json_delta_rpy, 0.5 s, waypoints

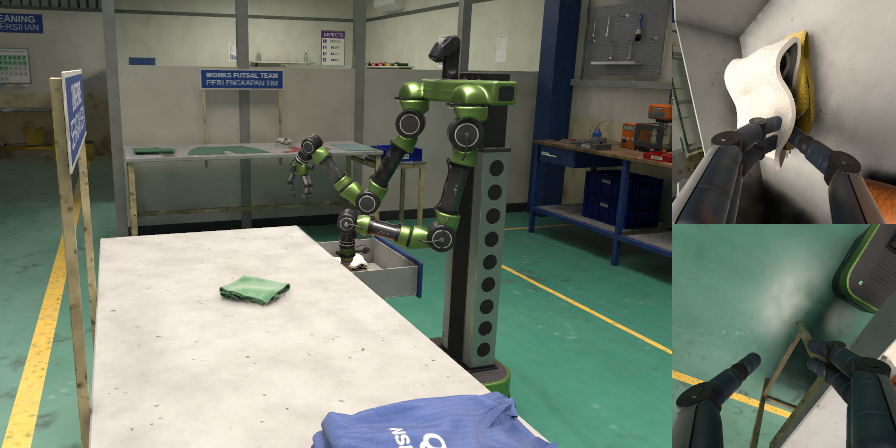R 484 -488 903, 0 0 -100, -53 85 0, 50, tips 0 -34 145, 12 33 146, -12 33 147. L 416 -54 696, -22 -69 -69, 21 66 -72, 2, tips 0 10 146, 12 -9 147, -12 -9 147. Base. Camera 1231 2202 1441, -31 -92 -23, -95 32 1

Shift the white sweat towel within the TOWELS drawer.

{"right": {"position": {"x": 0.1, "y": -0.1, "z": -0.1}, "thumb": {"thumb_x": 0.0, "thumb_y": -0.2, "thumb_z": 0.0}, "index": {"index_x": 0.0, "index_y": 0.7, "index_z": 0.0}, "middle": {"middle_x": 0.0, "middle_y": 0.7, "middle_z": 0.0}}, "left": {"position": {"x": -9.2, "y": 13.9, "z": -15.2}, "rotation": {"roll": 0.1, "pitch": 0.0, "yaw": 0.0}, "grip": 0.00, "thumb": {"thumb_x": 0.0, "thumb_y": -27.5, "thumb_z": -16.0}, "index": {"index_x": 0.0, "index_y": 22.8, "index_z": -11.4}, "middle": {"middle_x": 0.0, "middle_y": 21.8, "middle_z": -11.0}}, "base": {"forward": -0.1, "left": 0.0, "turn_left": 0.0}}
